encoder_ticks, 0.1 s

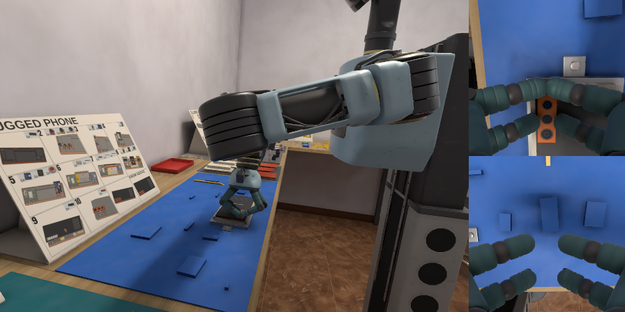R joints 95 75 -110 143 -116 75 -17, 363 -228 86, 26 -1 -97, -2 -100 0, 17, tips 19 -17 109, 19 17 109, -19 17 110, -19 -18 109. L joints 74 25 -99 115 -109 97 90, 339 83 22, 1 26 -96, 100 -3 0, 0, tips 19 6 110, 19 -7 110, -19 -14 109, -19 14 109. Torso joints 655. Base. Camera 238 708 326, 20 -96 -21, -97 -21 6
3126,2901,800,3671,726,2902,1856,17,19,-17,109,19,17,109,-19,17,110,-19,-18,109,2894,2333,924,3353,802,3157,3075,0,19,6,110,19,-7,110,-19,-14,109,-19,14,109,655,0,0,2048

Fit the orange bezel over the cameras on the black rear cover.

3126,2900,800,3671,726,2902,1856,17,19,-17,109,19,17,109,-19,18,110,-19,-18,109,2899,2335,929,3356,809,3162,3075,0,19,5,107,19,-4,106,-19,-9,107,-19,10,107,655,0,0,2048
